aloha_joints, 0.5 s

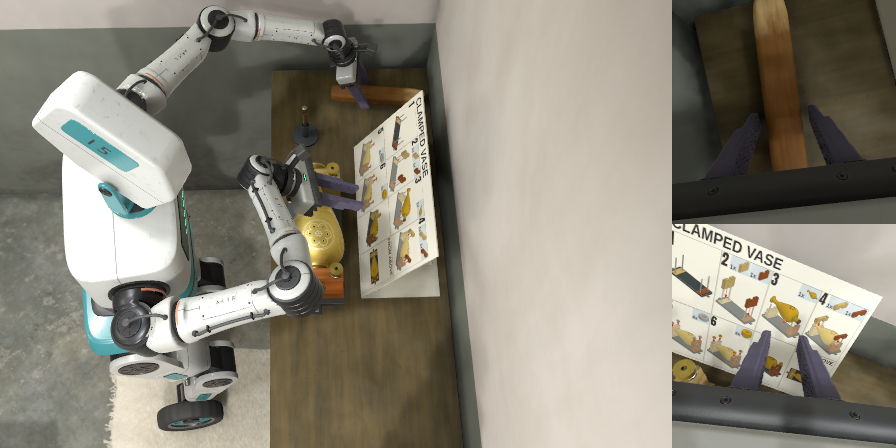R joints 108 4 -102 110 52 -93 102, 515 31 259, 81 -5 -58, 3 -99 14, 36. L joints 83 50 -106 53 -75 50 -15, 636 457 26, 35 -9 -93, -23 -97 0, 66. Torso joints 350. Base. Camera 317 -700 1769, 9 41 -91, 98 -18 2
[1.451, 0.876, -1.843, 0.921, -1.308, 0.878, -0.257, 0.51, 1.887, 0.071, -1.779, 1.916, 0.914, -1.624, 1.781, 0.28, 0.350, 0.000, 0.000, 0.000]

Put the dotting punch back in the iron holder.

[1.662, 0.976, -1.825, 1.078, -1.378, 1.078, -0.167, 0.51, 1.887, 0.070, -1.779, 1.915, 0.914, -1.624, 1.781, 0.28, 0.350, 0.000, 0.000, 0.000]
